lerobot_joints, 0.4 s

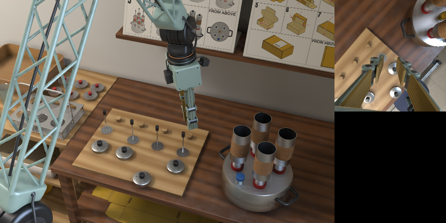R joints 17 28 118 -14 32 50, 654 -233 199, 1 -14 -99, -83 -56 6, 37. Torso joints 72. Camera -392 -537 1145, 72 27 -64, 34 -94 0
{"j1.pos": 16.8, "j2.pos": 27.7, "j3.pos": 117.6, "j4.pos": -13.5, "j5.pos": 32.4, "j6.pos": 50.4, "grip.pos": 21, "t1.pos": 71.9}

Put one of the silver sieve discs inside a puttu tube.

{"j1.pos": 18.0, "j2.pos": 31.1, "j3.pos": 115.8, "j4.pos": -0.6, "j5.pos": 33.0, "j6.pos": 32.5, "grip.pos": 21, "t1.pos": 71.9}
